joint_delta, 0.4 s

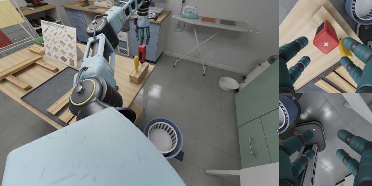R joints 104 80 -101 123 -86 92 -37, 390 -317 152, 0 0 -100, -19 -98 0, 36, tips 19 -26 131, 19 26 131, -19 26 131, -19 -26 131. L joints 110 72 -90 51 -98 109 -123, 431 626 259, 0 0 -100, -19 -98 0, 52, tips 19 34 131, 19 -34 131, -19 -34 131, -19 34 131. Torso joints 740. Base. Head 60 52. Camera 91 66 554, 31 54 -78, 87 -50 0

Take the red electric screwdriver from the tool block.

R500500500500500500500499i500500500m500500500r500499500 L401550483574547396525500t500500500i500500500m500500500r500500500 B500500500
